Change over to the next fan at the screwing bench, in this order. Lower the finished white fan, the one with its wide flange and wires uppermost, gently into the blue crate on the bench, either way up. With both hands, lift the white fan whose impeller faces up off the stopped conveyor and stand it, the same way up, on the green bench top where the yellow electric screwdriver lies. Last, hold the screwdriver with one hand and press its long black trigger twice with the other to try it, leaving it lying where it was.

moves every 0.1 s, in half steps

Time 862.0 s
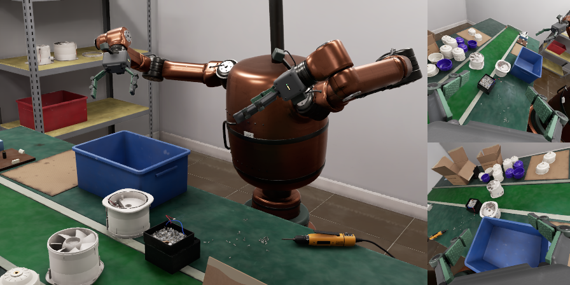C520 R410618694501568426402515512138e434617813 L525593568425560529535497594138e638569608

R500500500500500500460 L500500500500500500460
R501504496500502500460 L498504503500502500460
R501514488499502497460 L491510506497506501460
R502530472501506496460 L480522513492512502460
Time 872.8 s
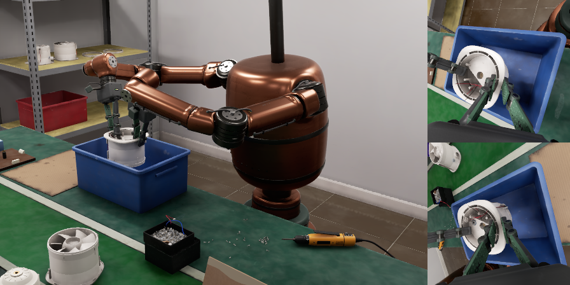C520 R408659706517590460427539556017e432624808 L435659685483590539574538444017e517621615

R503612499 L499612497
R503604499 L501604498501500503500
R503592499500500500500 L501590498
R503572499 L501572498
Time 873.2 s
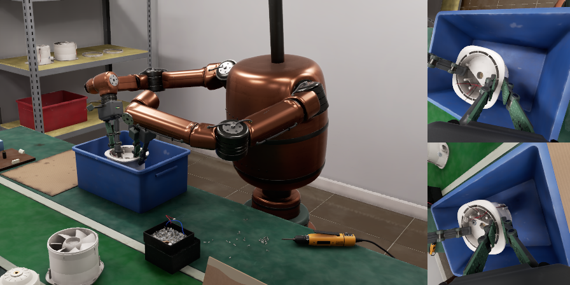C520 R408677706517590460428539557017e434631810 L435677685483590540573538444017e520631615

R503558499 L501556498
R502540501 L499538497
R501530498 L499528497
R500520500 L499518497
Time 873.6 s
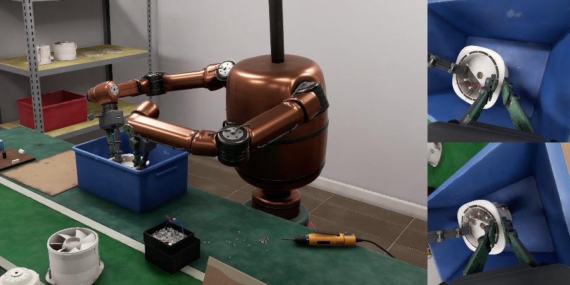C520 R409685706517590459428539557017e435635810 L435685685483590539573538443017e520635615

L501512498
R502506501
hold
hold
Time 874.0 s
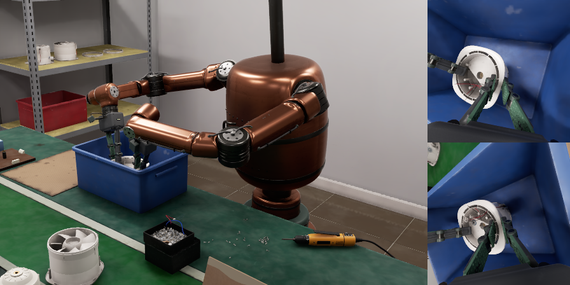C520 R409686706517590459428539557017e435635810 L435687685483590539573538443017e521636615

R501500498 L499498497
hold
hold
R501500498500498500531 L499500497502498501530
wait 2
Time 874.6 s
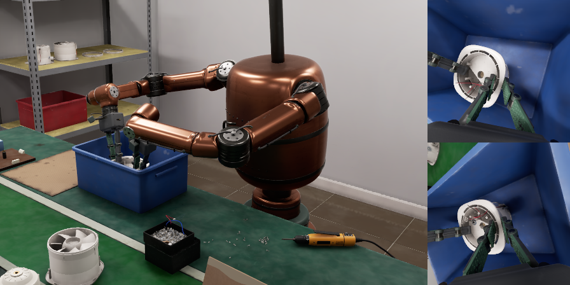C520 R409687706517590460428539557022e435636810 L435686685483590540573539444025e521636615

L502502501
hold
hold
hold
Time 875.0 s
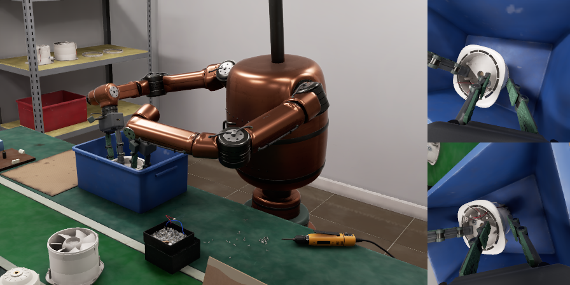C520 R409687706517590460428539557048e435636810 L435687685483590540573539444048e521636615

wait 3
R500498500
R499494502 L503496499
R497486505 L505486496
R493474507 L509474494
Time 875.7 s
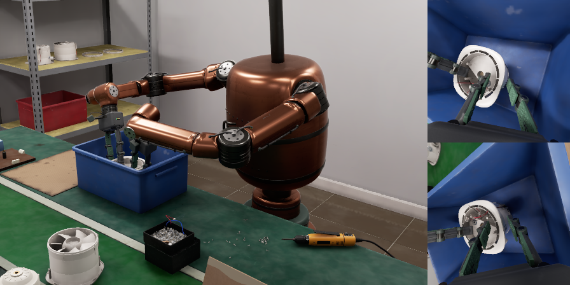C520 R408685706517590460428539557048e435635810 L435686685483590540573539444048e521636615

R490456508 L511456491
R489436509 L514438490
R489416509 L511414491
R493396507 L509396494
